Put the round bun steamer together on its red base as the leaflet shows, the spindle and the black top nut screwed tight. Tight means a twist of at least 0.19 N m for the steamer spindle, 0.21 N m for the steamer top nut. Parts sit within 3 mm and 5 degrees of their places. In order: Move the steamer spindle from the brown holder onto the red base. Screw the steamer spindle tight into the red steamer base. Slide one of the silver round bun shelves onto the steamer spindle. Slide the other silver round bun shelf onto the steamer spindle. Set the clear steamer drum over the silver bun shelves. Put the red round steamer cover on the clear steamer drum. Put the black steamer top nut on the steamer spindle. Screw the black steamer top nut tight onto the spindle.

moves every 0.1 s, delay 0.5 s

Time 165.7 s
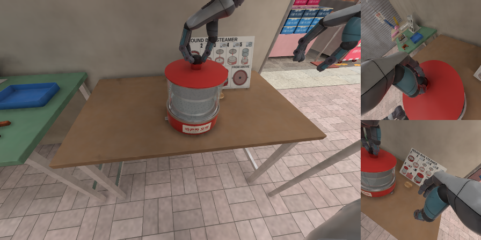C547 R604545358483598495471500596055t521521653i534595655m509596654e670558257 L514548372500600500600500492022t522462653i534419655m509420654e452487300

L499500500500559498500e437520487
L499500501499556498500
L499500500499552498500
L500500501499548498500e463536495
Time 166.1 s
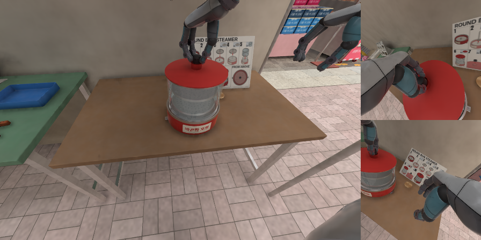C547 R604545358483598495471500596055t521521653i534595655m509596654e670558257 L514548371499600499574501432021t521462653i534420655m508421654e434488298

L500500501499544498500
L500500501499543498500e484527500
L500501501499542498500
L500500501499542499500
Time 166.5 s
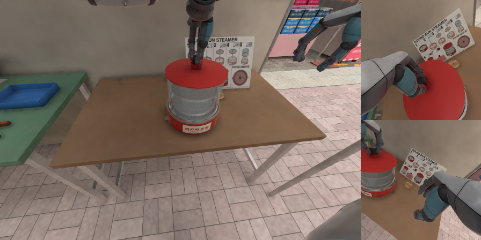C547 R604545358483598495471500596055t521521653i534595655m509596654e670559257 L514548371498600500501500400021t521462653i534420655m508421654e410495294

L500500501499542499500e511535514
L501500501498544500500
L502500501498545500500
L502500500499546500500e539521521
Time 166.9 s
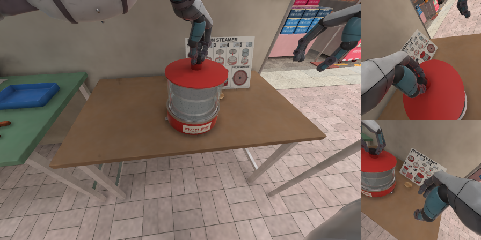C547 R604545358483598495471500596055t521521653i534595655m509596654e670559257 L513548372499600501441500419021t521462653i534420655m508421654e399508293

L502500500499543500500
L502500500499528500500
L501500499499512501500
hold
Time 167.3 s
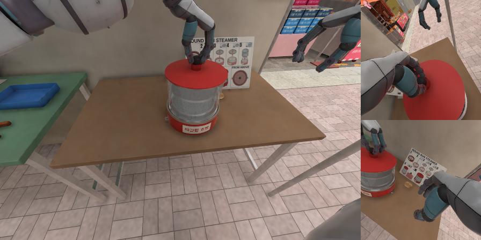C547 R603546358483599495471500596055t521521653i534595655m509596654e670559257 L513549372500600501406500467021t521462653i534420655m508422654e402521298

L501500499
hold
Lt501483495i498509497m500506497
L501500499499499501500t500499500i500501500m500501500
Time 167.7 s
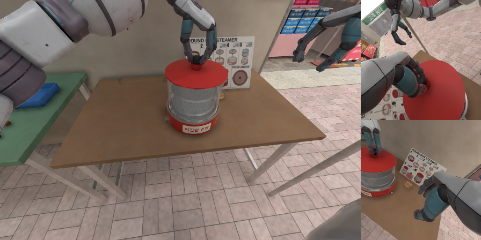C547 R603545358483598495471500596055t521521653i534595655m509596654e670559257 L513548372502600501402501521020t522463653i534421655m508423654e415528304

Lt500501500i500499500m500499500
L501500499500498500500
L500500499500498500500t500499500i500499500m500499500
L500500500500497500500t500499500i500498500m500499500
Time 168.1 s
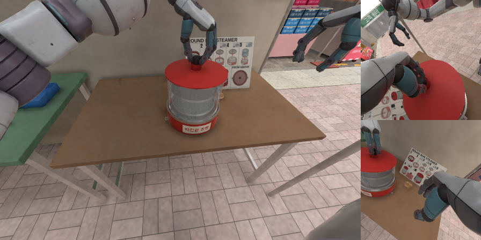C547 R604545358483598495471500596055t521521653i534595655m509596654e670559257 L513548373501600501403501523021t522463653i534421655m508422654e417528305

L500500500500491500500t501503500i500495500m500495500e491496497
L500500499500481500500t500504499m501493500
L499500499500471500500i500498500m501495500e470482486
L499500499500462500500m501499500
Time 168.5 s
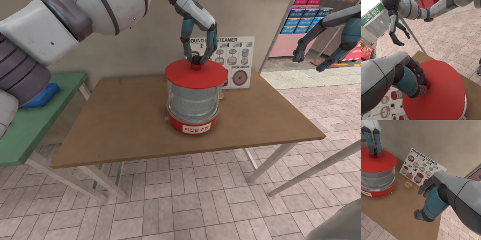C547 R603545358483598495471500596055t521521653i534595655m509596654e670559257 L513548372500600500402500522025t522466654i534419655m508421654e417528305

L499499499501457500500t500499500e465468478
Re500501501 L500500498501456499500t500499500
L499500499501457499500
L500498499502458499500
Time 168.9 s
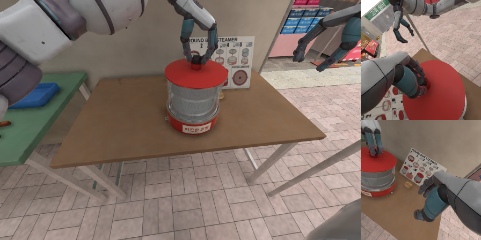C547 R603545358483598495471500596055t521521653i534595655m509596654e669559257 L513548372500600500400500508032t522468653i534415655m508416654e413526303

L500501499502459500500
L501499500501459500500e509472495
L501500500501456500500e515496507
L501501500501452500500e523505514
